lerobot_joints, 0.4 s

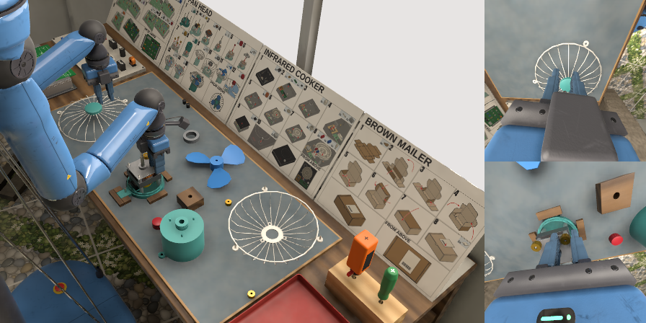R joints -22 0 101 0 -101 -152, 412 -79 100, 0 0 -100, -10 -100 0, 24. L joints 2 -1 112 0 -110 -100, 420 228 149, 0 0 -100, -99 14 0, 24. Torso joints 775. Base. Camera -72 -1022 1131, 46 55 -70, 78 -62 3
{"right_j1.pos": -22.3, "right_j2.pos": 0.5, "right_j3.pos": 101.0, "right_j4.pos": 0.0, "right_j5.pos": -101.4, "right_j6.pos": -152.2, "right_grip.pos": 25, "left_j1.pos": 2.3, "left_j2.pos": -1.2, "left_j3.pos": 111.8, "left_j4.pos": 0.2, "left_j5.pos": -110.4, "left_j6.pos": -100.0, "left_grip.pos": 26, "t1.pos": 774.9, "forward.pos": 0.0, "left.pos": 0.0, "turn_left.pos": 0.0}

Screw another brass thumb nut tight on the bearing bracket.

{"right_j1.pos": -22.3, "right_j2.pos": 0.5, "right_j3.pos": 101.0, "right_j4.pos": 0.0, "right_j5.pos": -101.5, "right_j6.pos": -153.1, "right_grip.pos": 0, "left_j1.pos": 2.3, "left_j2.pos": -1.2, "left_j3.pos": 111.8, "left_j4.pos": 0.2, "left_j5.pos": -110.4, "left_j6.pos": -100.0, "left_grip.pos": 26, "t1.pos": 774.9, "forward.pos": -0.2, "left.pos": 0.0, "turn_left.pos": 0.0}
